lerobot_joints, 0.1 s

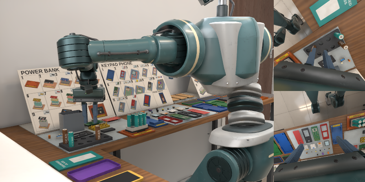R joints 89 44 -75 125 -82 102 -98, 347 -140 217, 0 0 -100, 0 100 0, 110. L joints 96 81 -108 122 85 -79 -3, 353 349 94, 0 -1 -100, 71 70 0, 25. Torso joints 348. Base. Camera -625 949 402, 75 -64 -17, -65 -76 -2
{"right_j1.pos": 89.2, "right_j2.pos": 43.5, "right_j3.pos": -75.4, "right_j4.pos": 125.1, "right_j5.pos": -82.2, "right_j6.pos": 101.7, "right_j7.pos": -97.7, "right_grip.pos": 100, "left_j1.pos": 95.7, "left_j2.pos": 80.6, "left_j3.pos": -107.6, "left_j4.pos": 122.1, "left_j5.pos": 84.6, "left_j6.pos": -78.9, "left_j7.pos": -3.5, "left_grip.pos": 23, "t1.pos": 347.8, "forward.pos": 0.0, "left.pos": 0.0, "turn_left.pos": 0.0}

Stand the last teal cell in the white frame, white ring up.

{"right_j1.pos": 89.2, "right_j2.pos": 43.5, "right_j3.pos": -75.4, "right_j4.pos": 125.1, "right_j5.pos": -82.3, "right_j6.pos": 101.8, "right_j7.pos": -97.6, "right_grip.pos": 100, "left_j1.pos": 94.8, "left_j2.pos": 86.2, "left_j3.pos": -106.6, "left_j4.pos": 117.5, "left_j5.pos": 84.8, "left_j6.pos": -79.1, "left_j7.pos": -13.4, "left_grip.pos": 23, "t1.pos": 347.8, "forward.pos": 0.1, "left.pos": 0.0, "turn_left.pos": 0.0}
